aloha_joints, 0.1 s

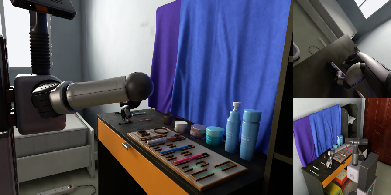R joints 107 41 71 110 -60 -46 -35, 419 25 755, 0 0 -100, -2 100 0, 9, tips 14 24 90, 15 54 91, 6 36 62, -8 34 55. Torso joints 557. Base. Camera 6 -849 1061, 51 84 -18, 86 -51 3
[1.864, 0.715, 1.236, 1.927, -1.055, -0.802, -0.607, 0.11, 0.014, 0.024, 0.090, 0.015, 0.054, 0.091, 0.006, 0.036, 0.062, -0.008, 0.034, 0.055, 0.557, 0.000, 0.000, 0.000]

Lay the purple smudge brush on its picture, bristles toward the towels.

[1.853, 0.712, 1.224, 1.928, -1.066, -0.786, -0.610, 0.09, 0.014, 0.025, 0.090, 0.015, 0.052, 0.091, 0.005, 0.037, 0.062, -0.008, 0.034, 0.055, 0.557, 0.000, 0.000, 0.000]
